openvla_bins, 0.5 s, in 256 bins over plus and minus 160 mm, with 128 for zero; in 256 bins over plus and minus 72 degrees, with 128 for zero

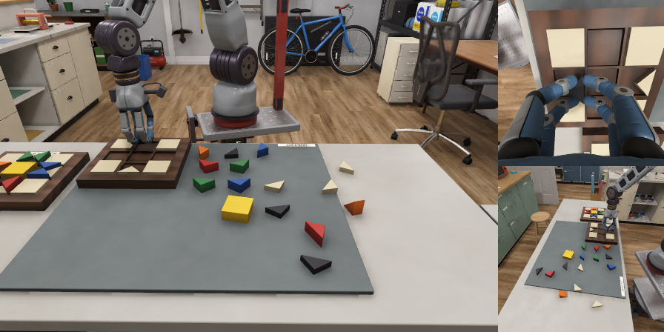R -286 -76 873, 6 86 50, -1 51 -86, 7, tips 18 -12 146, 18 10 146, -18 11 146, -18 -11 146. Camera 443, 0 -86 -50

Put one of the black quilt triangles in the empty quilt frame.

128 140 135 128 129 130 0 128 128 128 128 128 128 128 128 128 128 128 128
